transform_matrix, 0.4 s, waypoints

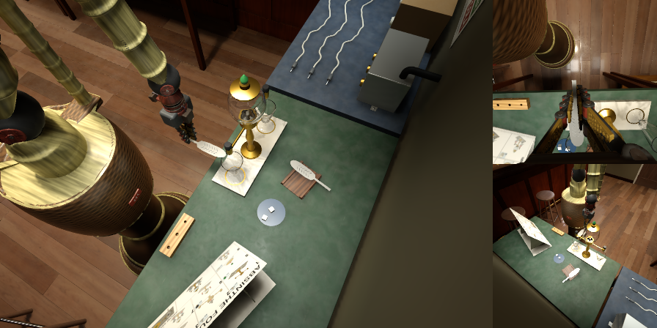R 289 247 1027, -1 -1 -100, 8 100 -2, 7. Base. Camera 727 -133 1862, -23 39 -89, 92 40 -6
matrix: -0.997 0.082 -0.012 0.289 0.082 0.997 -0.015 0.247 0.011 -0.015 -1.000 1.027; gripper: 0.007
base: 0.000 0.000 0.000

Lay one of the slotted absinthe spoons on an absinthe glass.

matrix: -0.995 0.101 -0.010 0.340 0.101 0.995 -0.004 0.246 0.010 -0.005 -1.000 1.021; gripper: 0.000
